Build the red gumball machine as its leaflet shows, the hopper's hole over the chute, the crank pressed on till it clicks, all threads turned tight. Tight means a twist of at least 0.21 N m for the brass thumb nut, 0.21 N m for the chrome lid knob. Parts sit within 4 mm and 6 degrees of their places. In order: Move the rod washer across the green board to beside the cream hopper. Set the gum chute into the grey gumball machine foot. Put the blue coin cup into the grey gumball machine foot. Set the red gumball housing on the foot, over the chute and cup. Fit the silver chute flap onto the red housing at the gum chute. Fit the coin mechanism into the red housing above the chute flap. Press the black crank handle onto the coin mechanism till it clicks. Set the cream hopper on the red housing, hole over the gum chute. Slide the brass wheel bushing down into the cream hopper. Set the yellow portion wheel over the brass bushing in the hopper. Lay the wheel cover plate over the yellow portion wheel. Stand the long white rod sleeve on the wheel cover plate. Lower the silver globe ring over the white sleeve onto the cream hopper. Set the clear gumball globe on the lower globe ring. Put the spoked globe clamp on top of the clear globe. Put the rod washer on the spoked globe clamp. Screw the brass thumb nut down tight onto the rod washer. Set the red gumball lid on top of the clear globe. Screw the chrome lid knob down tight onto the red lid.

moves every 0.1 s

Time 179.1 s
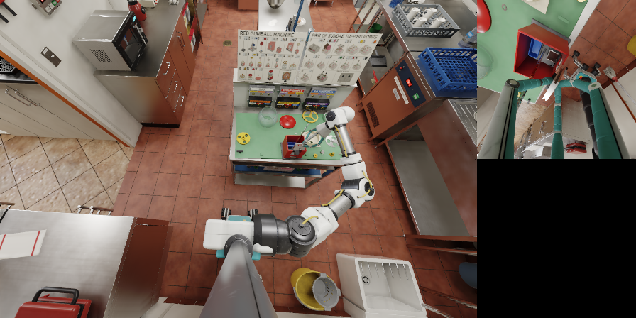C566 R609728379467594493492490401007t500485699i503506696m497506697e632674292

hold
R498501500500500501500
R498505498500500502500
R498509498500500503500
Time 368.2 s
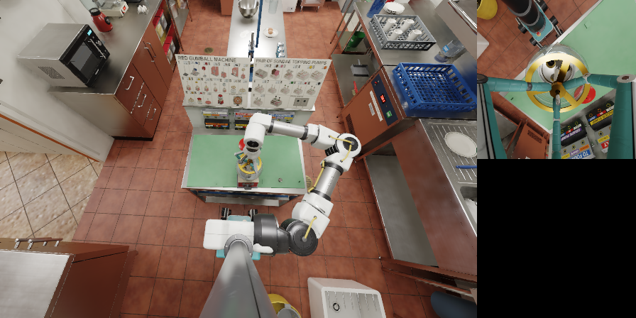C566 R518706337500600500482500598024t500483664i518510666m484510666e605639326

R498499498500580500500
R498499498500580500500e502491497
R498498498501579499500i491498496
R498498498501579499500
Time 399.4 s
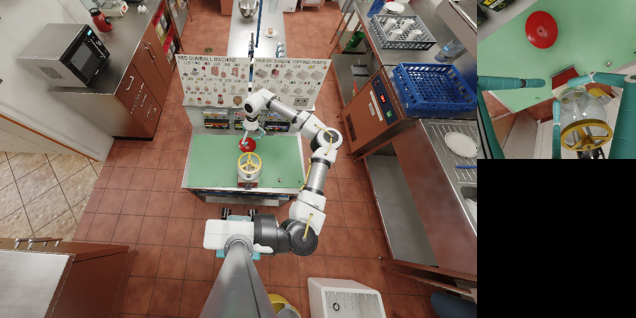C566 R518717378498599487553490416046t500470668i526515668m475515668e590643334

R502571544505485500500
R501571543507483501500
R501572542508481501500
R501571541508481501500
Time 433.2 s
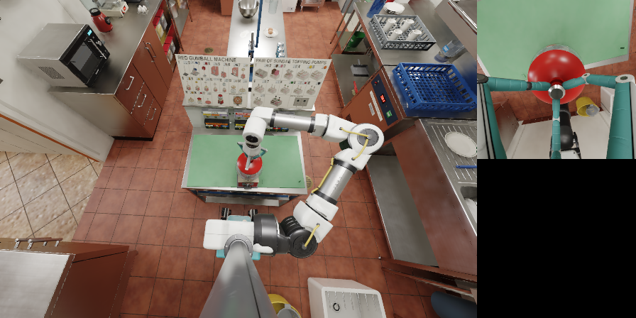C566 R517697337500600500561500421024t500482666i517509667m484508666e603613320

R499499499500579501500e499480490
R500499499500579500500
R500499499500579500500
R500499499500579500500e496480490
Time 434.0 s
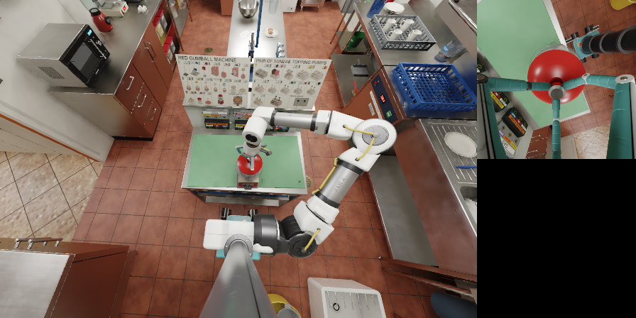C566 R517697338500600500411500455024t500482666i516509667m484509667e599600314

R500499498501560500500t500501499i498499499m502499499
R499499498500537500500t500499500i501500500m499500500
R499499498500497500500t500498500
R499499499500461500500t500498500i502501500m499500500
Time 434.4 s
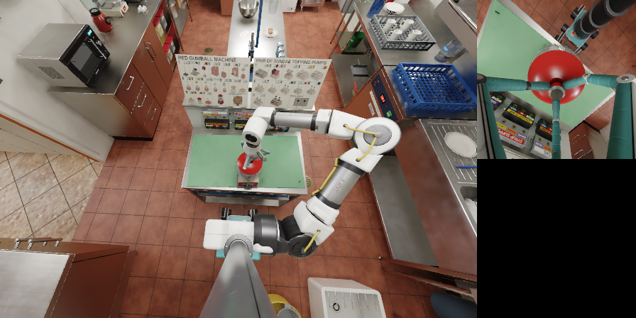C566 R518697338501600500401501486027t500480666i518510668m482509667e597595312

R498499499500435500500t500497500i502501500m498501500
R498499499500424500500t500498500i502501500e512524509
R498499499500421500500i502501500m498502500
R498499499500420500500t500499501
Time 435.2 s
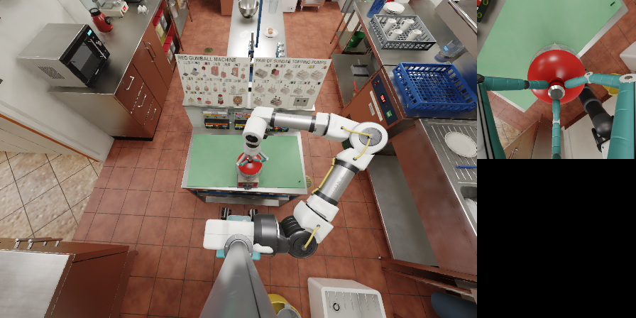C566 R517697337500600500529500404034t500477667i521511668m479511667e602609318

R499499498500420500500
R499499498500420500500
R499499499500420499500e505520506
R499499499500420500500
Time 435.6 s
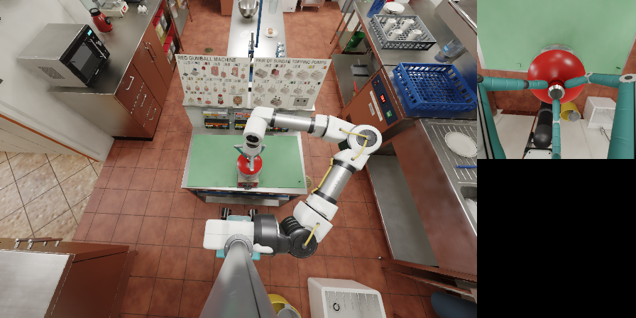C566 R517697337500600500593500463035t500476667i521511668m479511667e603616320

R499499499500420500500e505516503
R499499498500420500500
R499499498500420500500
R498499499500420500500e503517504
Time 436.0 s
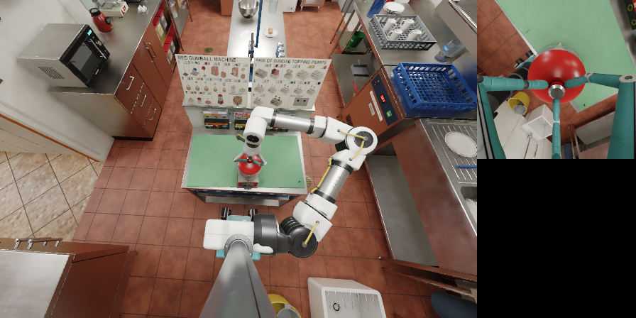C566 R517697337500600500587500549035t500476667i521511668m479511667e604621322

R499499499500420500500
R499499499500420500500
R499499499500420499500e504515503
R499499499500420499500
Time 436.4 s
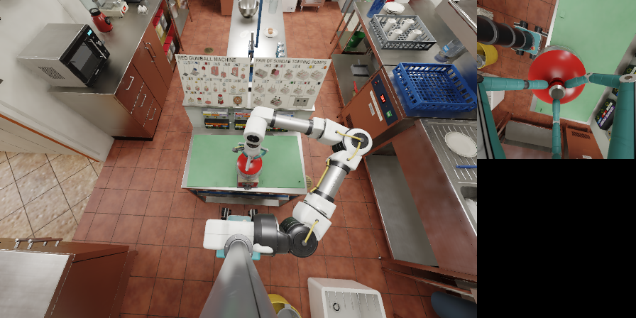C566 R517697337500600500516500599035t500476667i521511668m479511667e604626323

R499499500500420499500e503512502
R498500499500420500500t500503500i497499500m502499500
R499499499500420500500t500505500i495498500m504498500
R498499499500424500500m504498500e501512502
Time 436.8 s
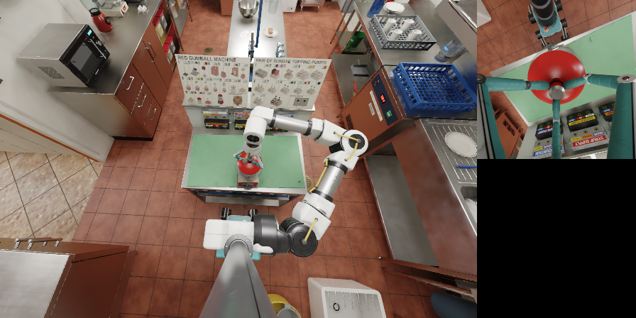C566 R517697337500600500433500574028t500480667i518510668m482510667e604631325

R499499499500444499500t500501500i498499499m502499500
Rt500503498i496497497m504498498
Rt500505496i493495495m507497496
Rt500504498i495496497m505498497
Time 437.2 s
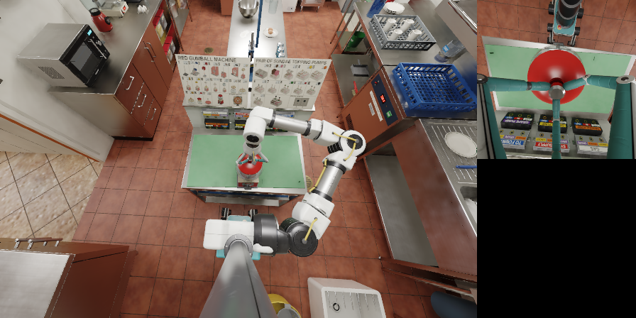C566 R517697337501600500410501545024t500482666i516511667m484509666e604632325

Rm504498498
Ri495495497
R499498498500513500500t500504498i494494496m506497497
R499498498500536501500i493494496m507496497
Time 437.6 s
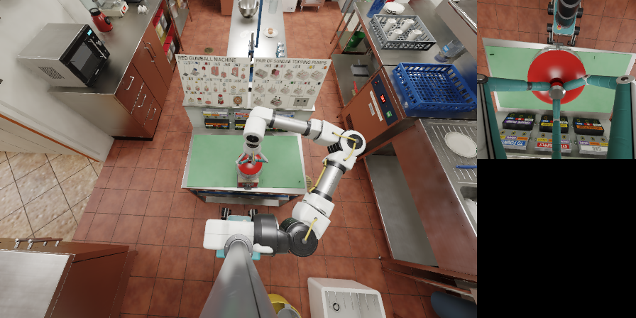C566 R518697337501600500413501550024t500482666i516510667m484510666e604632325

R499498498501558501500e506492494
R499498498501572501500
R499498498501577500500m506496497
R499498498500578500500e503487494
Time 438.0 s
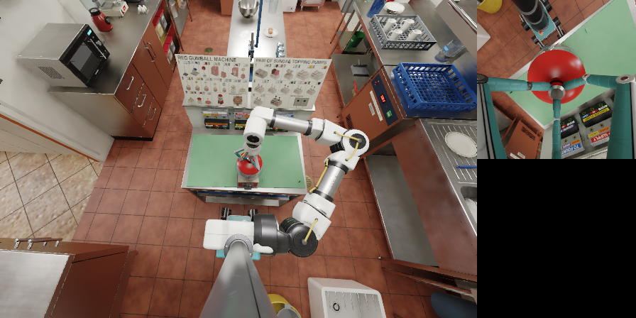C566 R517697337500600500473500596024t500482666i516510667m485510666e604629324

R498499498500579500500
R498498498500579501500
R498499498501579501500e502488494
R498499498501579500500
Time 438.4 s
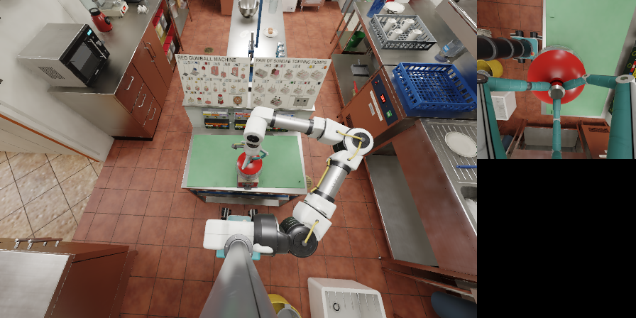C566 R517697337500600500557500582024t500482666i516509667m485509666e604625323

R498498498501579500500e502484493
R498498499500579500500t500505498i491497496m505495497
R498498499500579500500e502484493
R498498499500579500500
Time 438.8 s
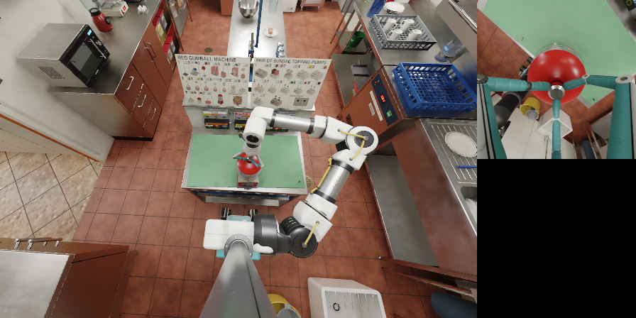C566 R517697337500600500600500508024t500482666i516510667m484509666e604620321

R498499499501579500500
R498499499501578500500e500483492
R498499499501578500500
R498499499500579500500t500504498i494496496m505496497
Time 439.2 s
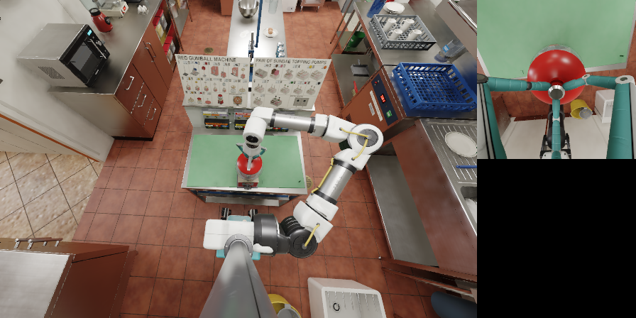C566 R517697337500600501570500429024t500482666i515510667m484509666e603614320

R499498499500579500500e499482491
R499498500500579500500
R499498499501579500500
R499499499501579500500e497480490
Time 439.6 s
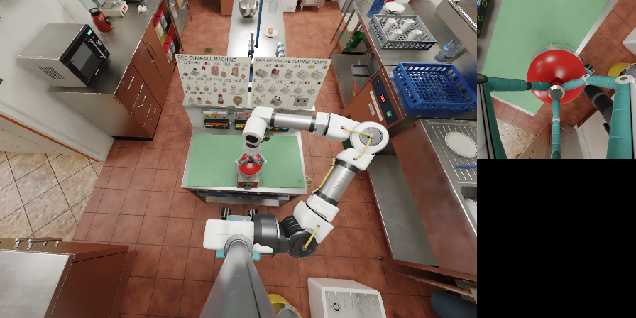C566 R517697337500600501489501401024t500482666i515510667m484508666e601608317

R499499499500579500500
R500499499500579500500
R500498499500579500500e495478489
R500498499500579500500
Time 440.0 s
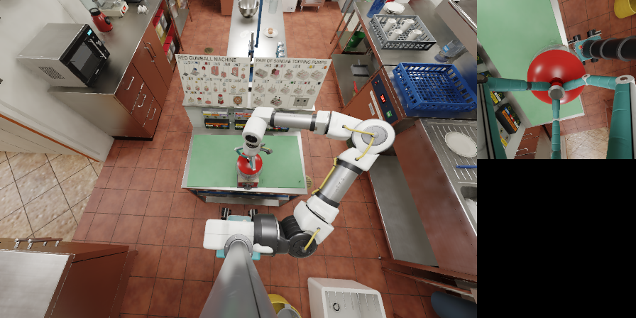C566 R517697337501600500416501445024t500482666i515510667m484509666e599601315

R500498499500568500500t500502499i496498498m503498499
R500498499500550501500t500499500i500499500m500499500
R499499499500517501500i501500500m499500500
R499499499500478500500t500498500i501501500m499501500e506507501
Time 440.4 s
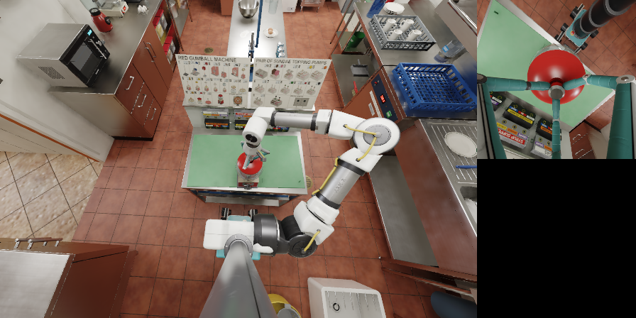C566 R517697338500600500400500490027t500480666i517511667m482509667e598596312

R499499499500446500500t500498500i501501500m498501500
R499499499500429500500t500497500i502501500
R499499499500422500500t500499500i502500499
R499499499500421499500t500499500i502501499e510523509
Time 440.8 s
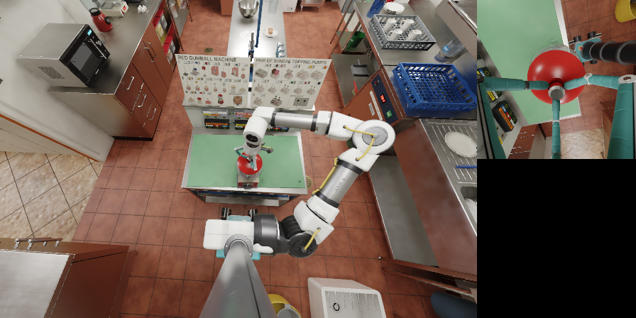C566 R517697338500600500435500424031t500478666i519512667m481510667e600602315

R498499499500420499500t500499501i502500500m499501500
R497499498500420499500
R497499498500420500500m499501500e508521507
R498499498500420500500
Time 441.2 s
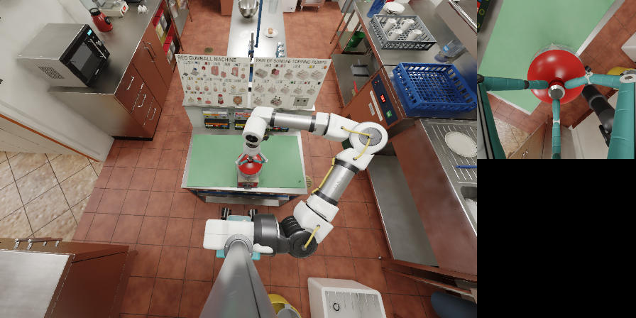C566 R517697337500600500518500402034t500477667i520512667m480511667e602609318

R499499499500420500500
R499499498500420500500e507519505
R499500499500420500500
R499499499500420500500
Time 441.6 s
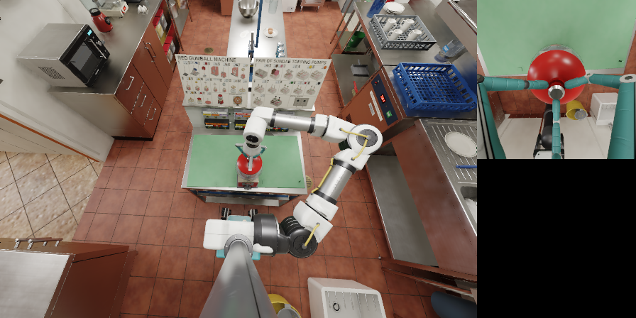C566 R517697337500600500588500453034t500477667i520512667m479511667e603615320

R499499498500420500500e506517503
R499499498500420500500
R499499498500420499500
R498499499500420500500e504518504
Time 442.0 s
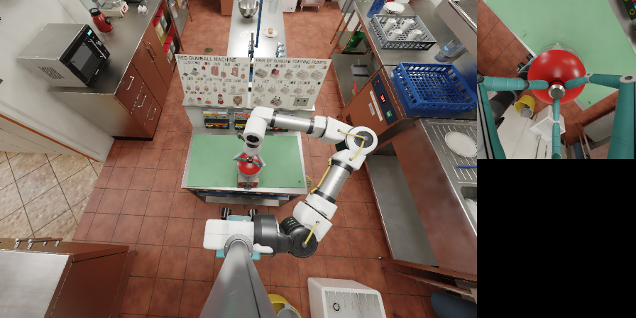C566 R517697337500600500592500539034t500477667i520512667m479511667e604621322

R499499499500420500500
R499499499500420500500e504515502
R499499499500420500500
R499499499500420500500
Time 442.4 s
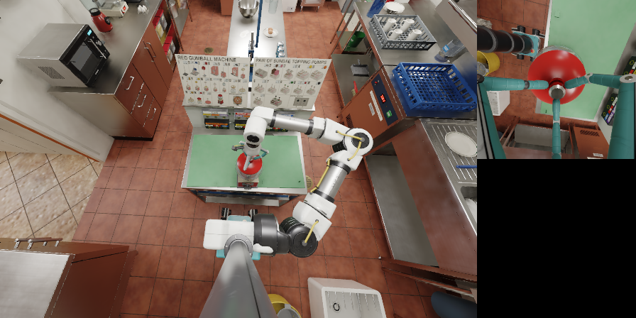C566 R517697337500600500527500596034t500477667i520512667m479511667e604626323

R499500499500420499500e503515503
R499499500500420499500
R499499499500419499500t500505500i496498500m504498500e502511502
R498499499500419500500
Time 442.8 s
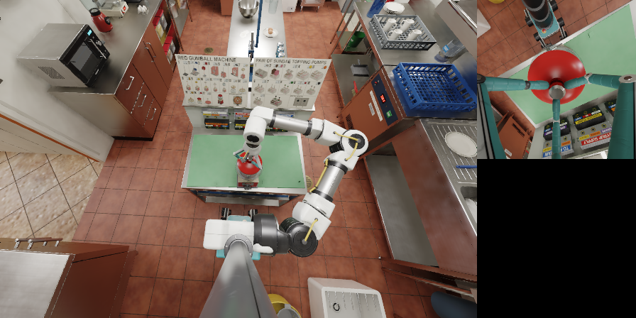C566 R517697337500600500441500581029t500480667i518511667m481510667e604630325

R498499499500433500500i496498500m504498500
R499499499500457500500t500501499i498498499m502499499
Rt500504497i495496497m505497497
Ri495495497
